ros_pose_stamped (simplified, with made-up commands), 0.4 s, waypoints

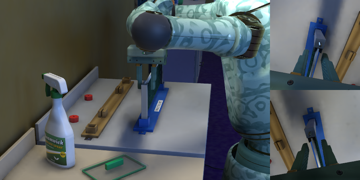R 421 -113 132, 0 0 -100, -100 0 0, 30. L 421 179 130, 0 0 -100, 100 0 0, 30. Base. Camera 211 1468 538, 18 -93 -31, -98 -19 0
right_pose: {position: {x: 0.4207, y: -0.1134, z: 0.1316}, orientation: {x: 0.707, y: -0.708, z: 0.000, w: 0.000}}
right_gripper: {position: 0.0298}
left_pose: {position: {x: 0.4207, y: 0.1791, z: 0.1301}, orientation: {x: -0.707, y: -0.707, z: 0.000, w: 0.000}}
left_gripper: {position: 0.0298}
base: {forward: 0.0000, left: 0.0000, turn_left: 0.000}

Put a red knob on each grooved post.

right_pose: {position: {x: 0.4252, y: -0.1113, z: 0.1777}, orientation: {x: 0.707, y: -0.708, z: 0.001, w: 0.000}}
left_pose: {position: {x: 0.4260, y: 0.1792, z: 0.1758}, orientation: {x: -0.709, y: -0.705, z: 0.001, w: 0.001}}
left_gripper: {position: 0.0338}
